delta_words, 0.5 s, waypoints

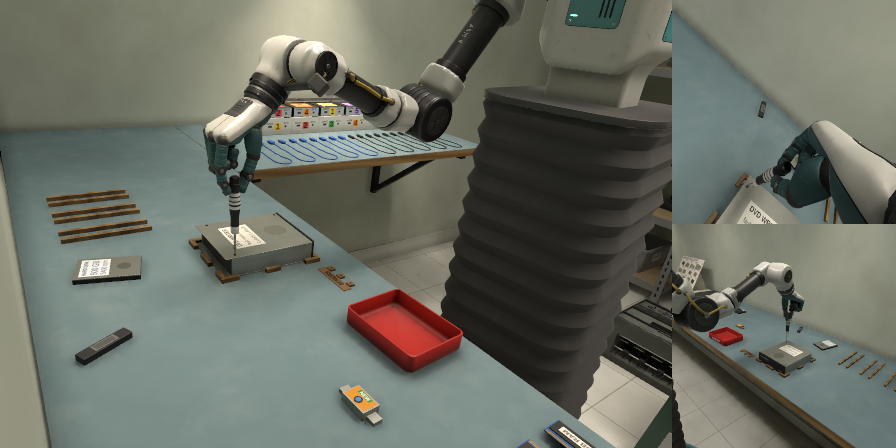R -139 263 728, -1 100 -6, -71 -5 -70, 4, tips 15 33 124, 16 60 125, 7 44 67, -9 40 59, -20 38 54. Base. Camera 1226, 4 40 92, 100 -9 0

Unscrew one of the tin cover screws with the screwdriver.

R left 1 down 1 near 4 ccw 53 tipright 1 close 4t501511497i502489496m500500500r500500500l500501501 B500500500
